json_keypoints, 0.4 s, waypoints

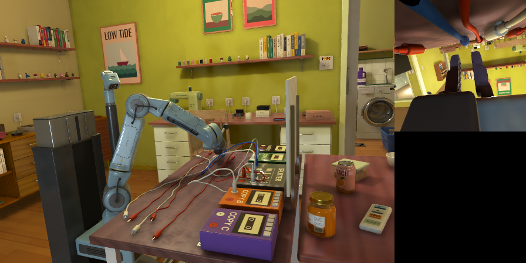R 459 324 35, 3 82 -58, -100 4 0, 16. Base. Camera 853 -972 392, -37 91 -19, 93 36 -7
{"arm": {"points": [455.1, 226.0, 104.5, 477.2, 323.2, 35.4, 441.4, 324.8, 35.4]}, "base": [0.0, 0.0, 0.000]}

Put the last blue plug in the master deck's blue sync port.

{"arm": {"points": [453.8, 234.7, 86.9, 475.7, 332.0, 17.8, 439.9, 333.5, 17.9]}}
